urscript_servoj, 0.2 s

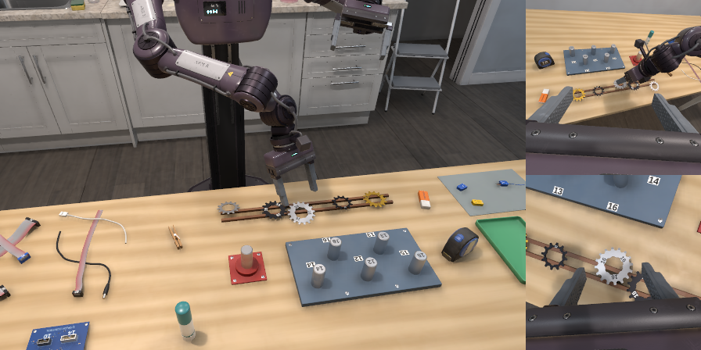R joints 67 -1 -70 51 -61 -35 -77, 631 91 68, 36 19 -91, 34 -94 -7, 77. L joints -10 59 47 140 -80 -2 -77, 442 279 339, 73 -39 -57, -40 -91 12, 110. Torso joints 762. Camera 1247 -147 661, -75 18 -63, 22 97 1
servoj([1.1610, -0.0201, -1.2282, 0.8830, -1.0582, -0.6187, -1.3507]) # right
rq_move(77) # right
servoj([-0.1735, 1.0233, 0.8146, 2.4396, -1.3934, -0.0400, -1.3487]) # left
rq_move(0) # left
set_torso([0.762])

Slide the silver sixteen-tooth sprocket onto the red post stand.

servoj([1.1603, -0.0377, -1.2376, 0.8453, -1.0343, -0.6069, -1.3729]) # right
servoj([-0.1737, 1.0232, 0.8145, 2.4388, -1.3933, -0.0400, -1.3496]) # left
